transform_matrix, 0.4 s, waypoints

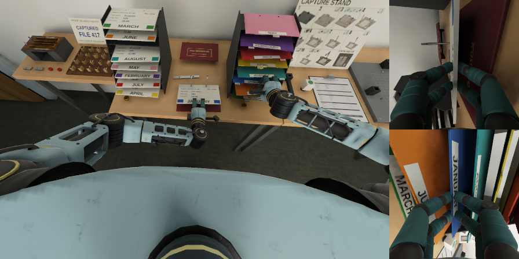R 576 -291 110, 87 -5 -49, 49 -2 87, 0, tips 19 -7 131, 19 7 130, -19 7 130, -19 -7 131. L 503 9 44, 96 3 -28, -28 -1 -96, 0, tips 19 9 131, 19 -7 130, -19 -7 129, -19 9 130. Base. Head 4 67. Camera 112 2 615, 39 3 -92, 6 -100 0
right matrix: 0.056 0.492 0.869 0.576 0.998 -0.024 -0.050 -0.291 -0.004 0.870 -0.493 0.110; gripper: 0.000; thumb: 0.019 -0.007 0.131; index: 0.019 0.007 0.130; middle: -0.019 0.007 0.130; ring: -0.019 -0.007 0.131
left matrix: 0.034 -0.284 0.958 0.503 -0.999 -0.007 0.034 0.009 -0.003 -0.959 -0.285 0.044; gripper: 0.000; thumb: 0.019 0.009 0.131; index: 0.019 -0.007 0.130; middle: -0.019 -0.007 0.129; ring: -0.019 0.009 0.130
base: 0.000 0.000 0.000
head: 0.063 1.166

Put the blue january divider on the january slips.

right matrix: 0.055 0.497 0.866 0.576 0.998 -0.026 -0.049 -0.291 -0.002 0.867 -0.498 0.110; thumb: 0.019 0.012 0.120; index: 0.019 -0.017 0.116; middle: -0.019 -0.017 0.116; ring: -0.019 0.018 0.116
left matrix: 0.034 -0.342 0.939 0.503 -0.999 -0.009 0.033 0.008 -0.003 -0.940 -0.342 0.043; thumb: 0.019 -0.004 0.125; index: 0.019 0.019 0.112; middle: -0.019 0.017 0.112; ring: -0.019 -0.012 0.119
